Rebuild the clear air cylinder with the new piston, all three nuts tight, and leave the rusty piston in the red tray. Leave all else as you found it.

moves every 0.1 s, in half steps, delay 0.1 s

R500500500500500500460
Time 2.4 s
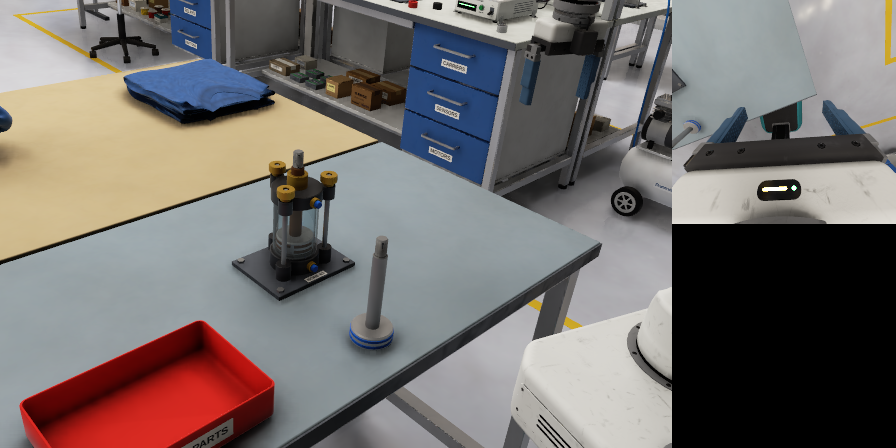C530 R598590518500600501591500541110e618498433

R491488495500512500460
R476468489500532500460
R448456475500552500460
R416454457498566499460
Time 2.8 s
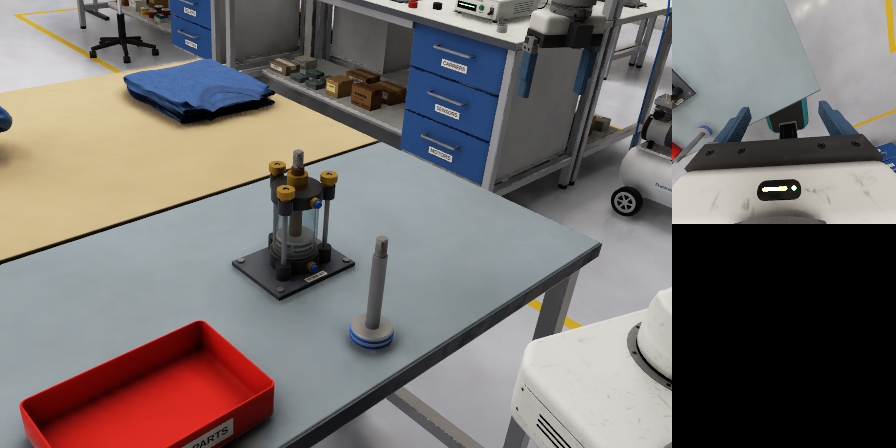C530 R593585515500600501598500522089e618498430

R394460447498574499460
R386468442500578500460
R384476441500578500464
R381482439499578502500
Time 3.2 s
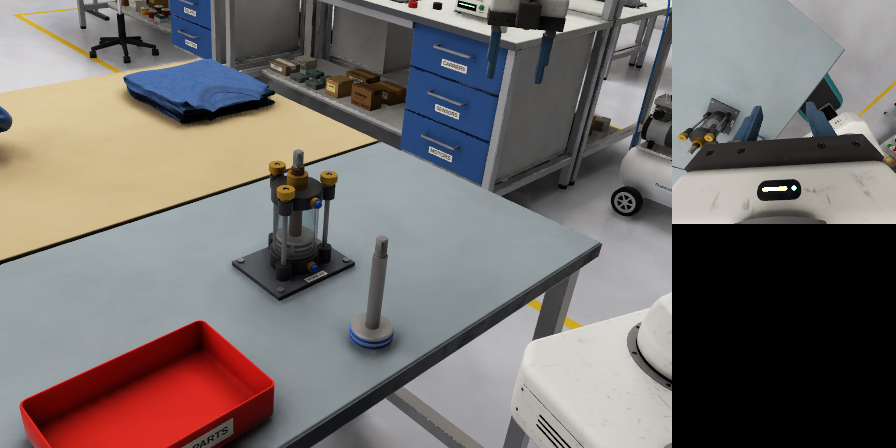C530 R570578504501600500595499468053e615497425

R380486441499578502500
R380490441499576502500
R380494441500576500500
R380498441500578500500
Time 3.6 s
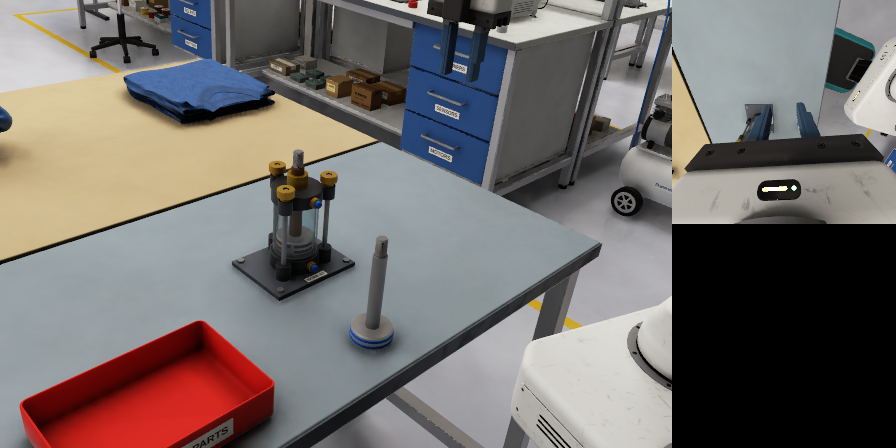C530 R545575492501600500564500424035e608498426

R380502441501578503500
R380506441501578503500
R380512441499578502500
R381522442500578500500
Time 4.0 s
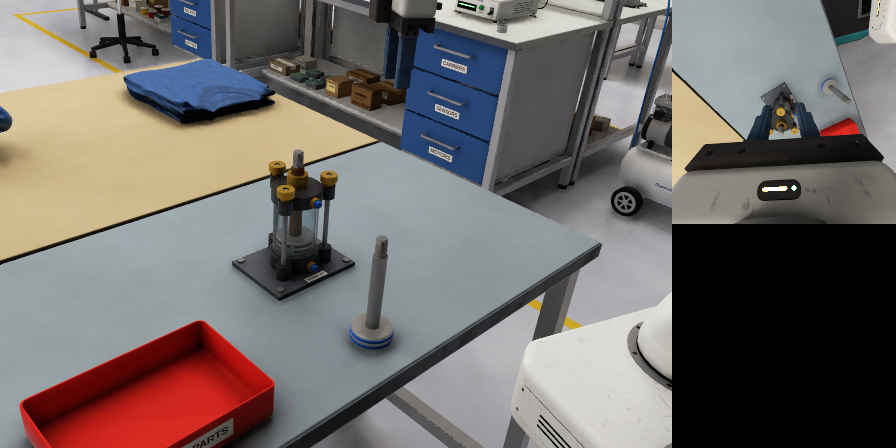C530 R521576479500600500514500401035e596501428

R403530452500570500500
R434538467499556502500
R465530485499538502500
R487516495
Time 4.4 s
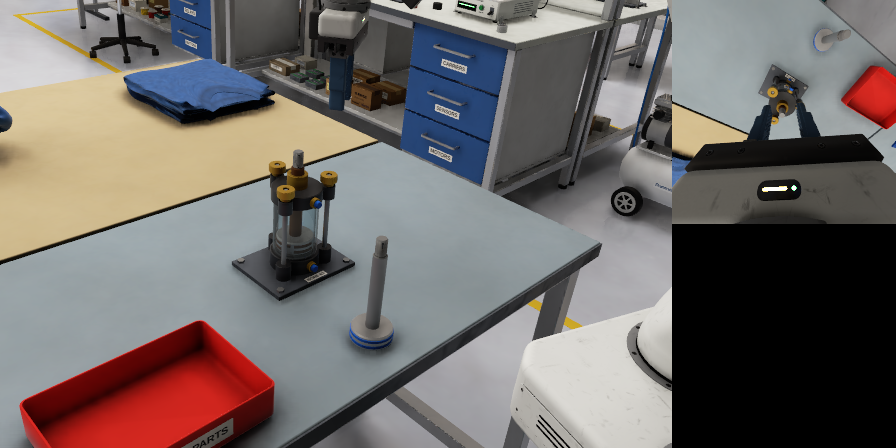C530 R506582472501600500473500404035e586505430

hold
hold
hold
hold
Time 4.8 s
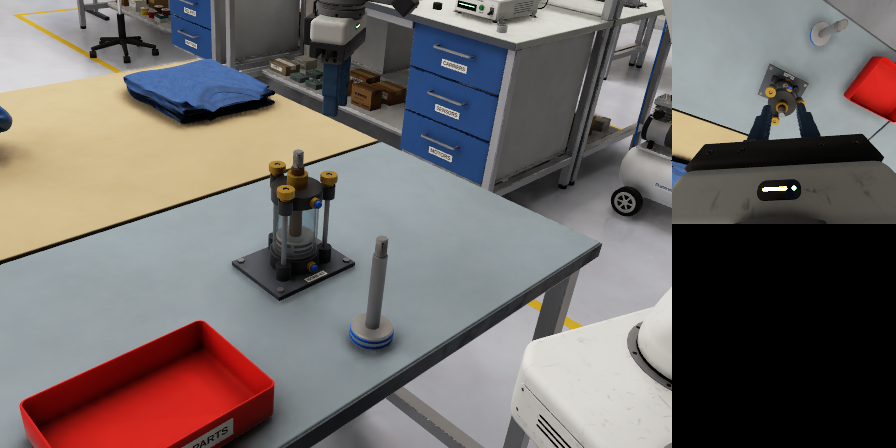C530 R505583472500600500472500404035e586505430

R500518512
R501542523502502501500
R499578534
R497604537500502500500
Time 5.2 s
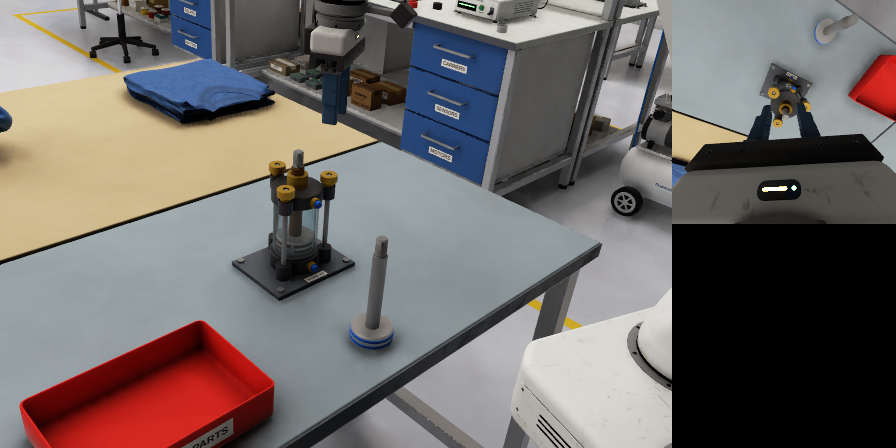C530 R505591476500600500471500404035e583507432

R498614531
R500606521500502500500
R501576507
R501546503502502501500
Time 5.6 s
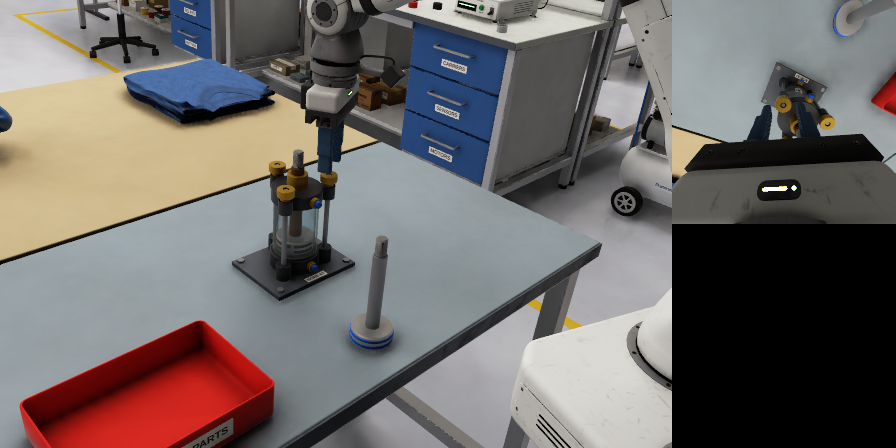C530 R505612481500600500470500405035e576512438

R499522502501502503500
R500512500499502502465
R500504500500502500500
hold
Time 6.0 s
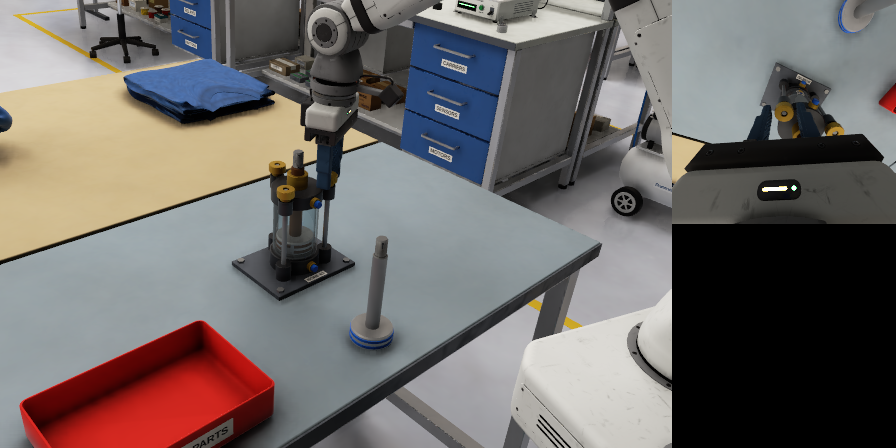C530 R505616481500600500468500405035e575513439

R501500498
hold
hold
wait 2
R500500500500450500500
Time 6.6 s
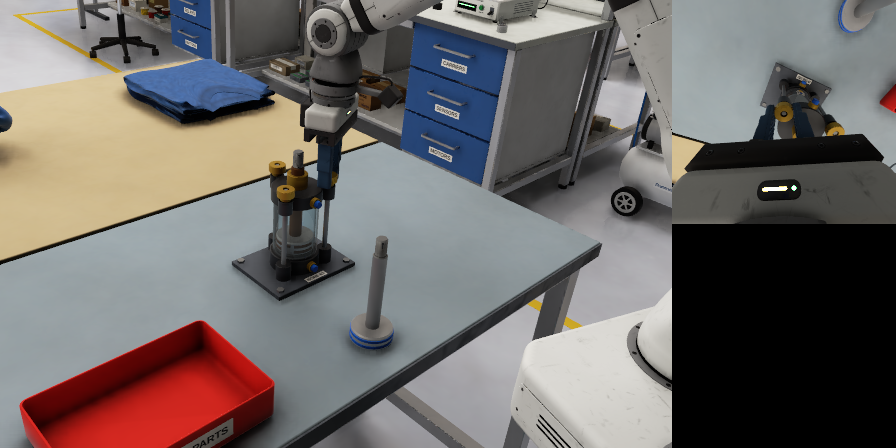C530 R505616481500600500468500405025e575513439

R501500498500400500500
R501500498500376500500
R502500501500374500500
R502500501500374500500
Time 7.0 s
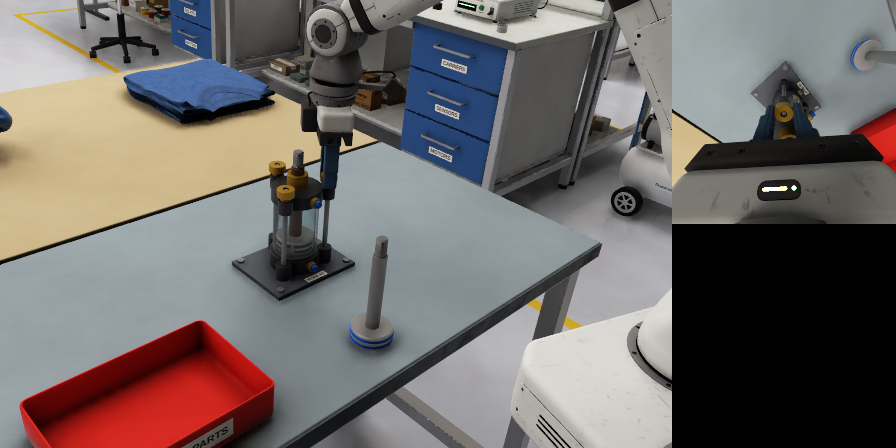C530 R505616481500600500534500406025e575513439

R502500501500374500500
R502498501500374500500
R502500501500374500500
R502500501500374500500
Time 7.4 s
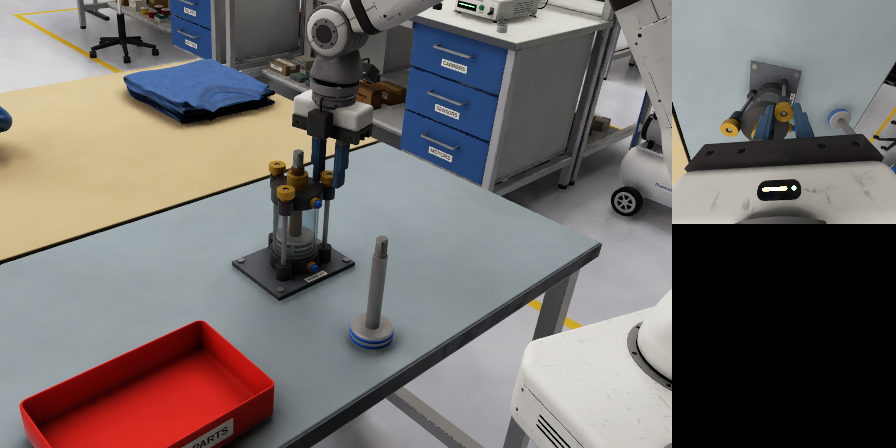C530 R505616480500600500595500468025e575512439

R501500503498374499500
R501500503498374499500
R501500503500374500500
R499500502500374500500
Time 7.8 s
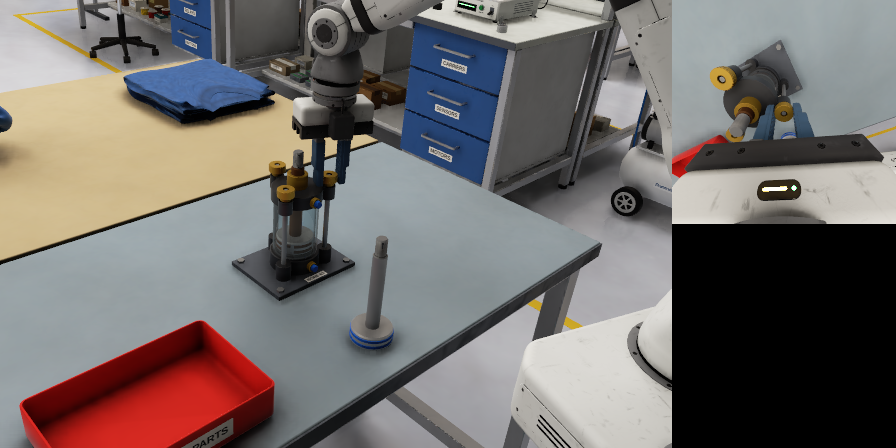C530 R505616480500600500584500555025e575512439

R499500502500374500500
R499500502500374500500
R499500502499374502500
R499500502499374502500
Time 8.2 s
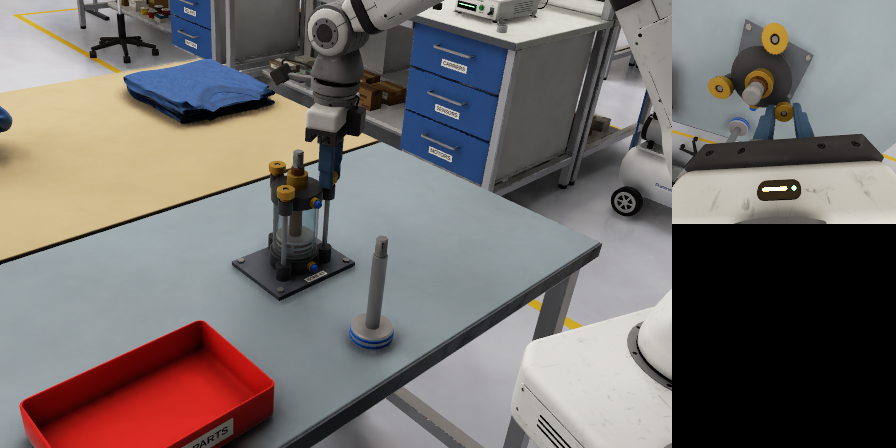C530 R505616481500600500509500600025e575512439

R499500502500374500500
R497500501500374500500
R498500499500374500500
R498500499500374500500
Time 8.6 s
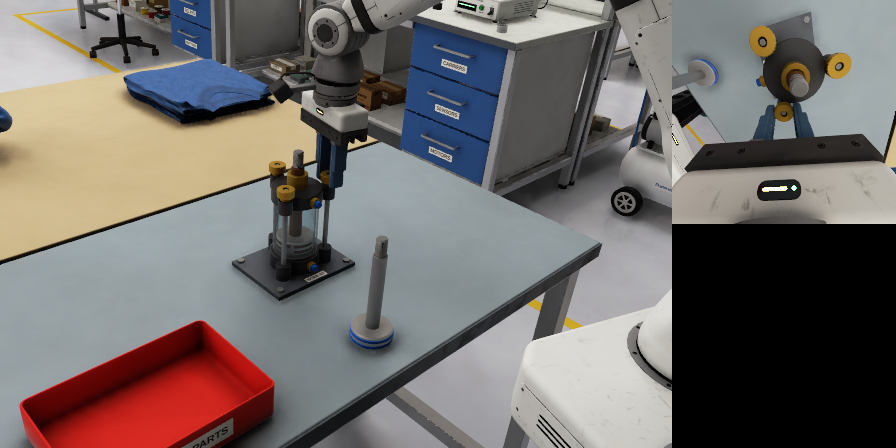C530 R505616481500600500428499569025e575512439

R498500499500372500500
R498500499498372499500
R498500499498374499500
R500500500500374500500
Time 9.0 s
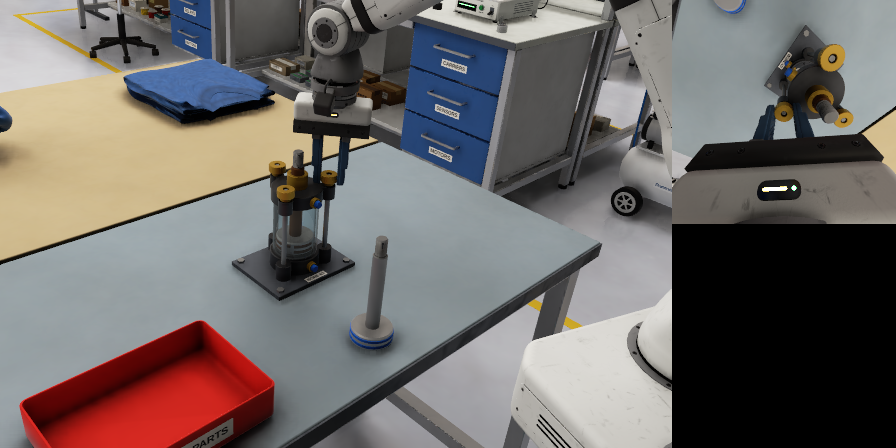C530 R505616481500600500401500486025e575513439

R501500498500382500510
R501500498500424500507
R500500500500470500500
R500498500
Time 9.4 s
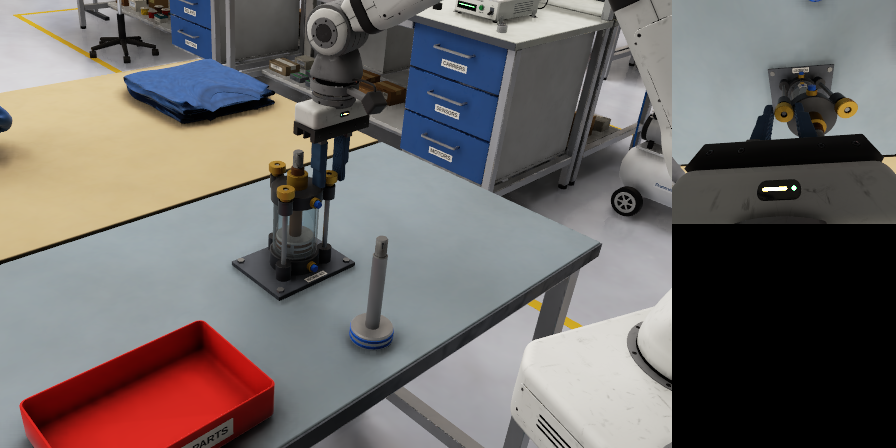C530 R505616481500600500431500427032e575513439

R500498500500508500500
R501500498500550500500
R500500500500596500500
R500500500500622500500
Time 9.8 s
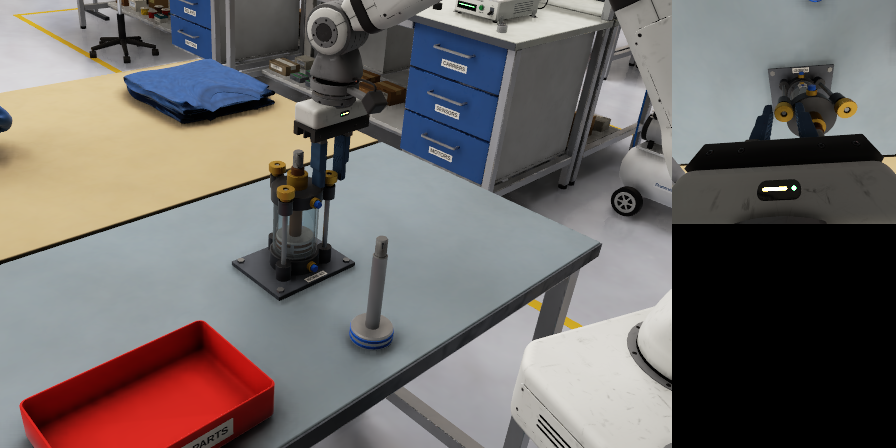C530 R505616481500600500411500454032e575513439

R500500500500626500500
R501500498500626500500
R500500500500626500500
R500498500500626500500
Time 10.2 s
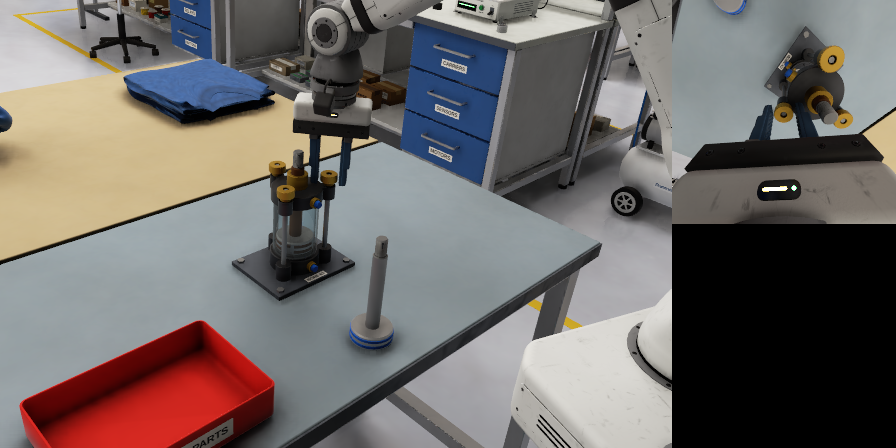C530 R505616481499600500409499541032e575512439

R500500500500626500500
R500500500501626498500
R500500500501626498500
R500500500500626500500
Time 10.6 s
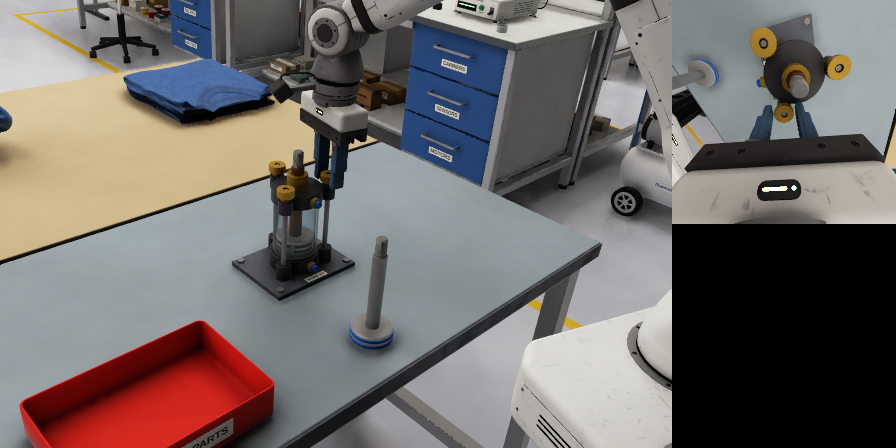C530 R505616481500600500464500593032e575513439

R503500499500626500500
R502498501500626500500
R500498500500626500500
R500500500500626500500
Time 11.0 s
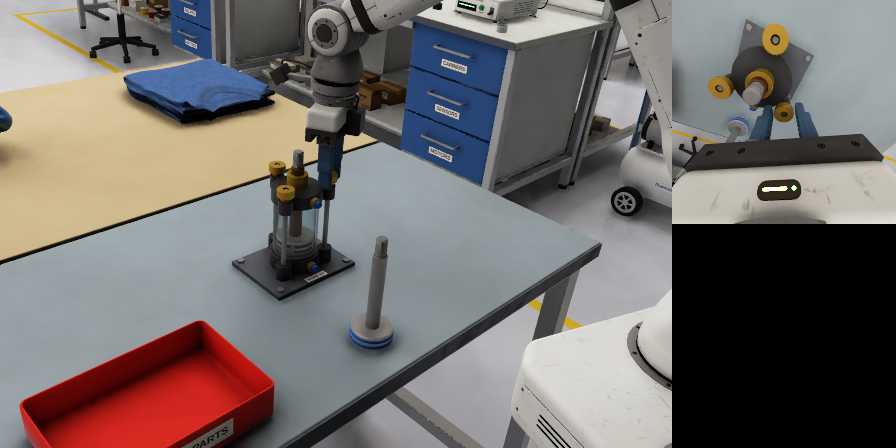C530 R505616481500600500551500586032e575512439

R500500500500626500500
R500500500500626500500
R500500500500626500500
R500500500500626500500
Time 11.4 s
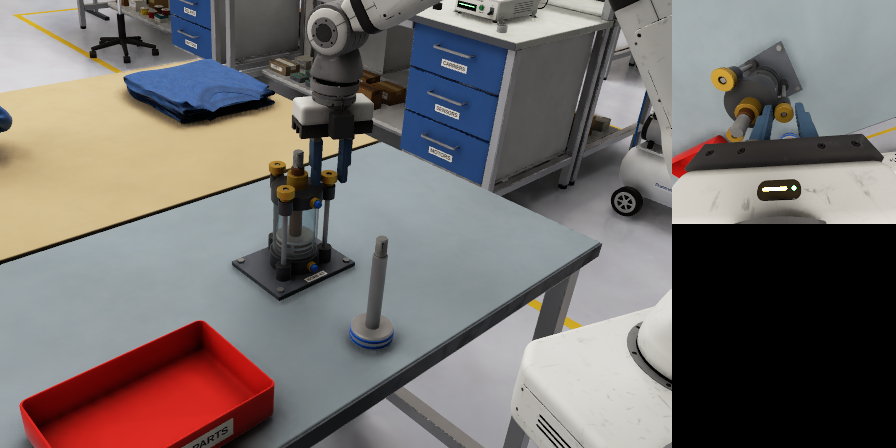C530 R505616481500600500599500513032e575513439

R500500500500626500500
R500498500500626500500
R501498498500626500500
R500500500500626500500
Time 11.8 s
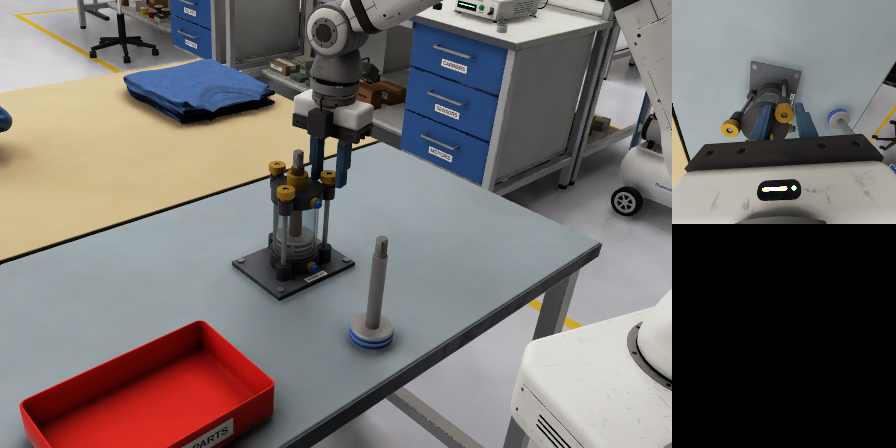C530 R505616481500600500572500431032e575512439

R500500500500626500500
R500500500501626498500
R500498500501618498468
R500500500500576500500
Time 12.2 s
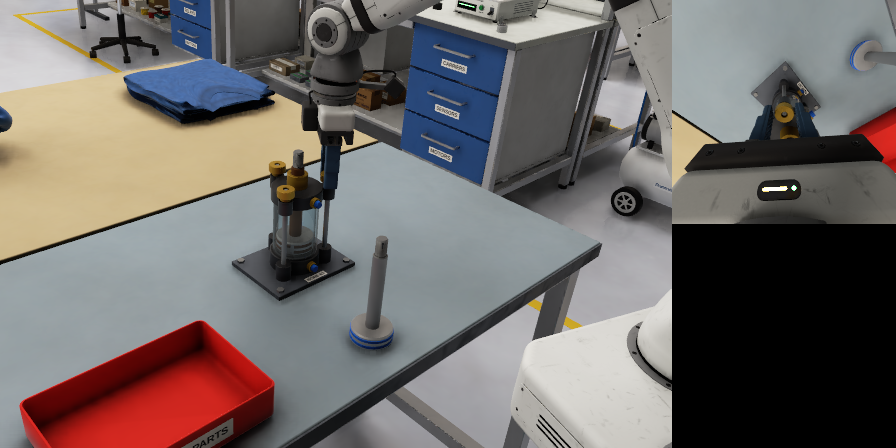C530 R505616481500600500491500400032e575513439

R500500500502530501500
hold
R500500500500492500500
R500500500500450500500
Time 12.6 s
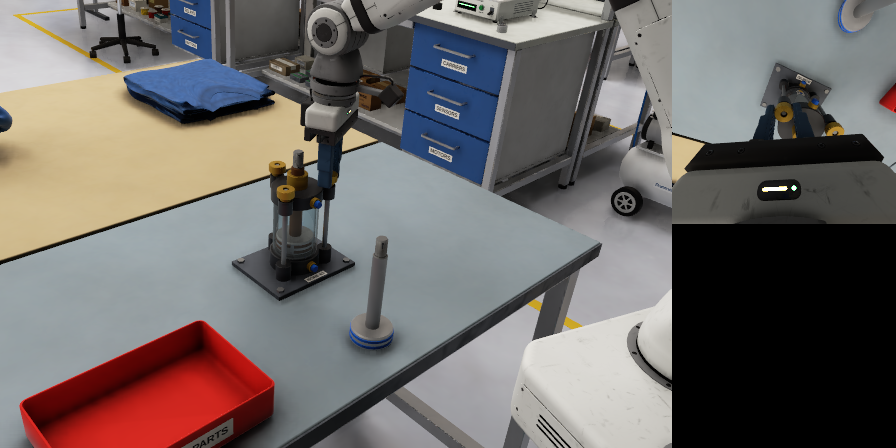C530 R505616481500600500469500405025e575512439

R500500500500404500500
R502500501500378500500
R502500501500374500500
R502500501500374500500
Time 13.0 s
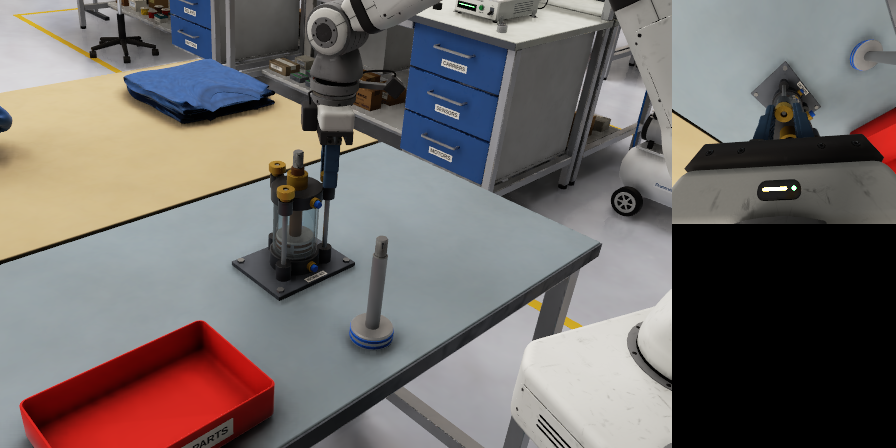C530 R505616481500600500535500406025e575512439

R502500501500374500500
R502500501500374500500
R502500501500374500500
R502500501500374500500
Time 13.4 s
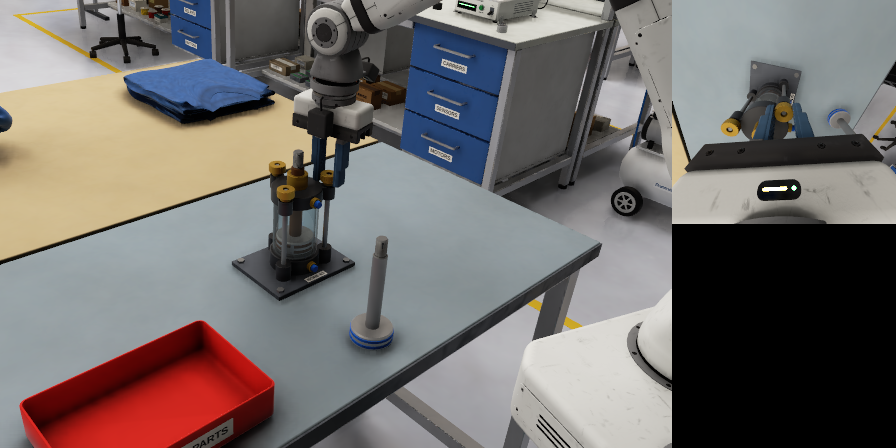C530 R505615481500600500595500469025e575512439

R500500500500374500500
R499500502500374500500
R499500502498374499500
R499500502498374499500
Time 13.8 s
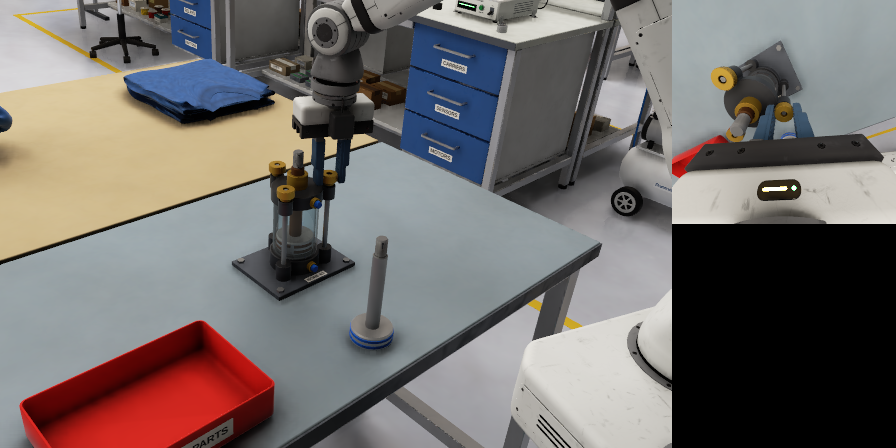C530 R505615481500600500584500555025e575512439

R499500502500374500500
R499500502499374502500
R500500500499374502500
R500500500499374502500
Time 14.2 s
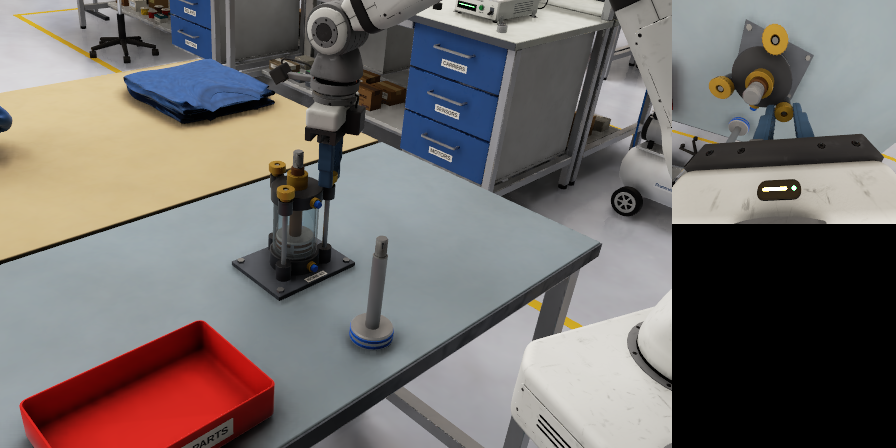C530 R505615481500600500509500600025e575512439

R500500500499374502500
R500500500500374500500
R500500500500374500500
R500500500500374500500
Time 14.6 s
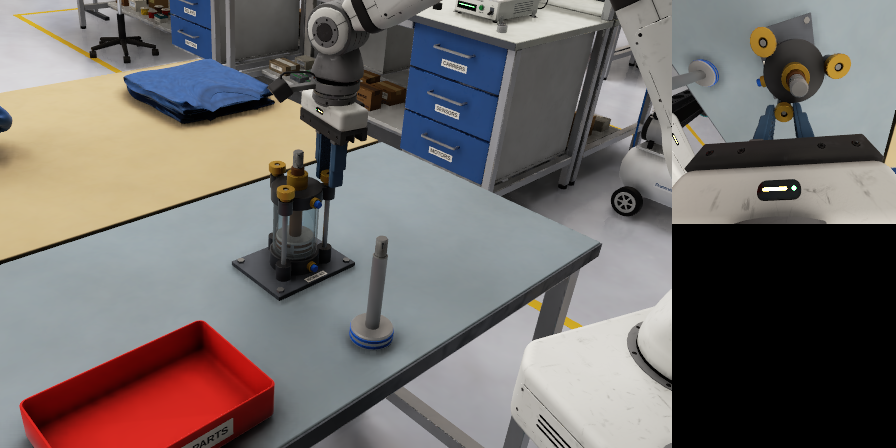C530 R505615481500600500428500569025e576512439

R500500500500374500500
R500500500500374500500
R500500500500382500500
R500500500500424500500
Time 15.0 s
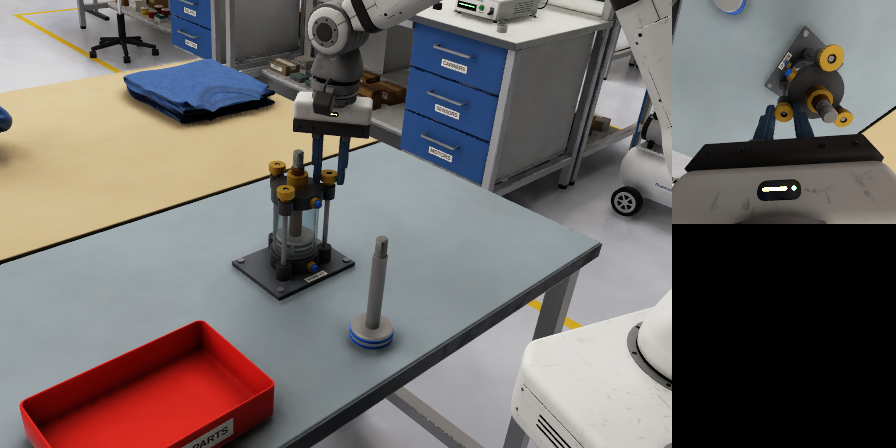C530 R505615481500600500401500487025e576512439

R500500500500468500500
hold
hold
R500500500500500500510
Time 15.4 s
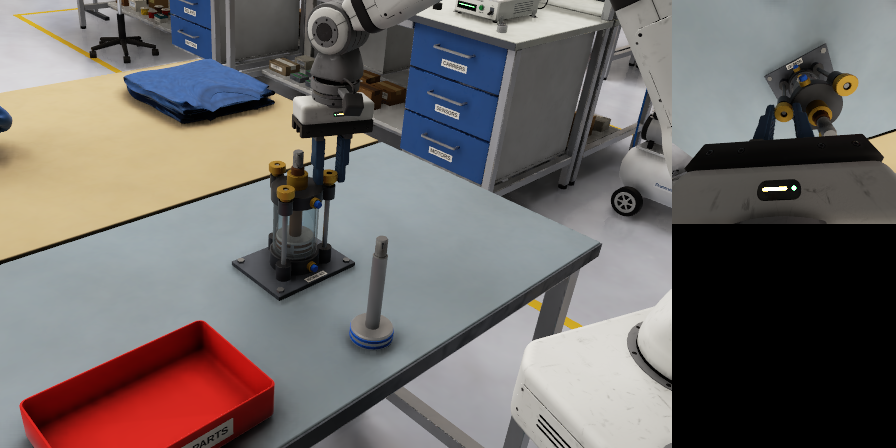C530 R505615481500600500407500464025e576512439

R501500498500500500507
hold
hold
R500500500500510500500
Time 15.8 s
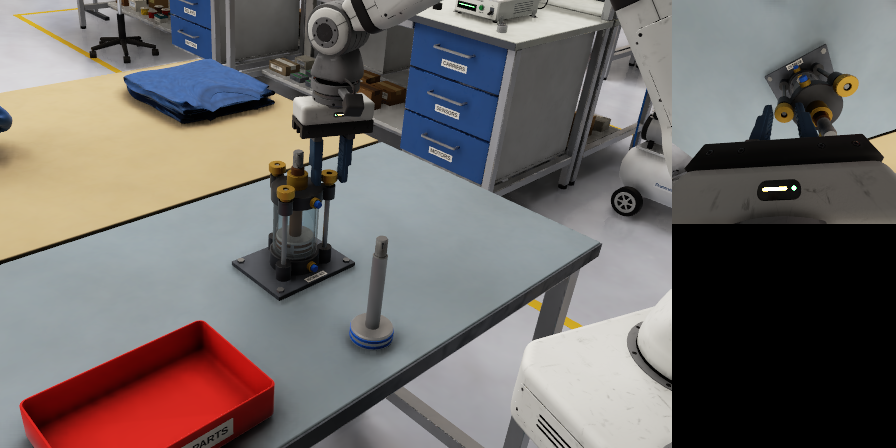C530 R505615481500600500407500464032e576512439

R499500502500550500500
R500500500500596500500
R500498500500620500500
R500498500500626500500
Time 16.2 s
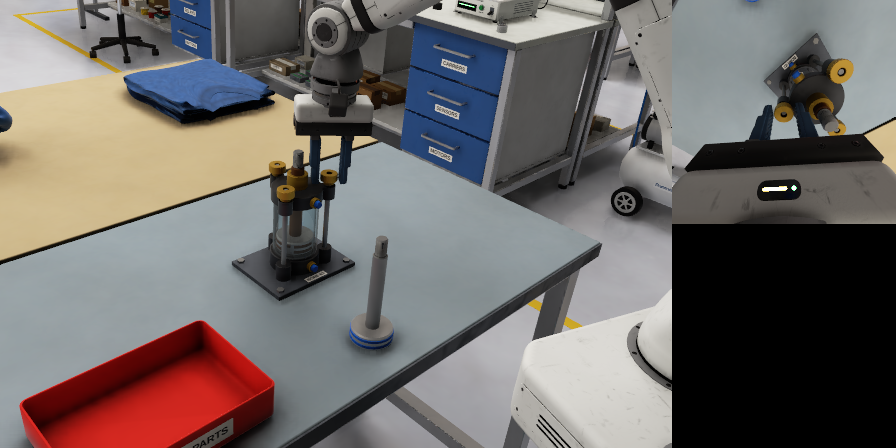C530 R505615481500600500400500508032e576512439

R500500500500626500500
R500500500500626500500
R500500500500626500500
R500500500500626500500
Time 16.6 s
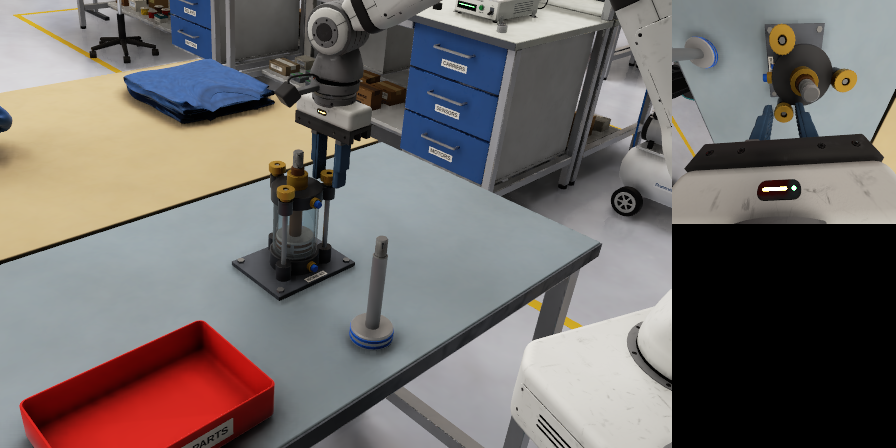C530 R505615481500600500444499583032e576512439

R500500500500626500500
R500500500500626500500
R501500498500626500500
R501500498500626500500
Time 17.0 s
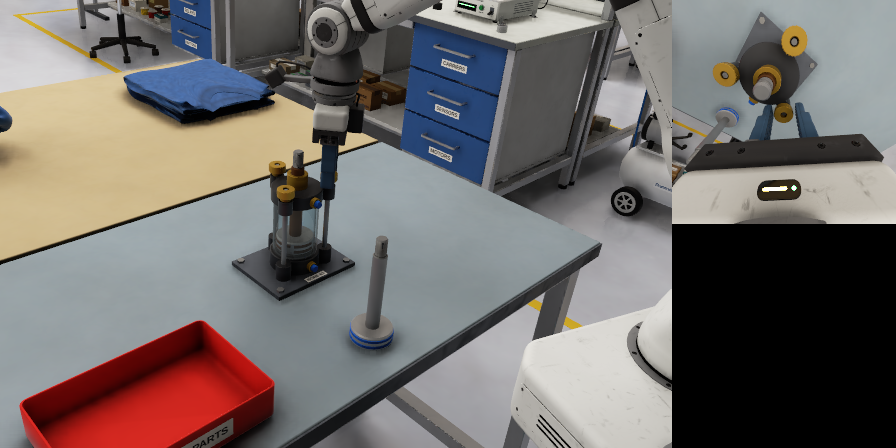C530 R505615481500600500531500595032e575512439

R500498500500626500500
R500498500500626500500
R500500500500626500500
R500500500500626500500
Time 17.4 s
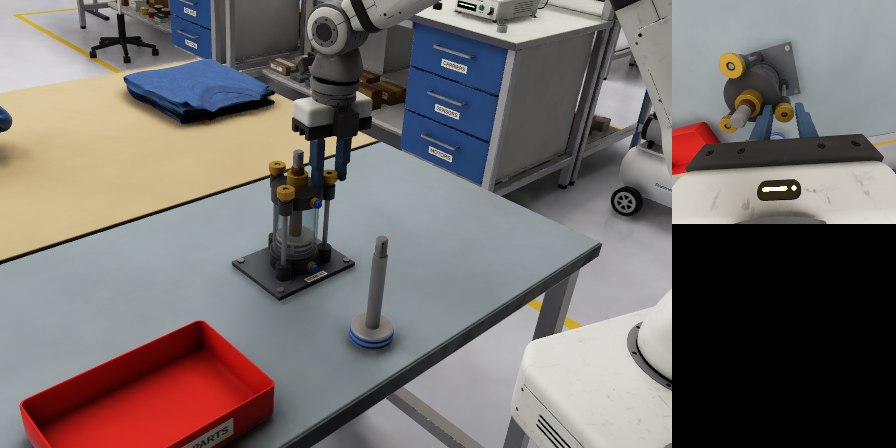C530 R505615481500600500594500535032e575512439

R500500500500626500500
R500500500500626500500
R500500500500626500500
R500500500500626500500
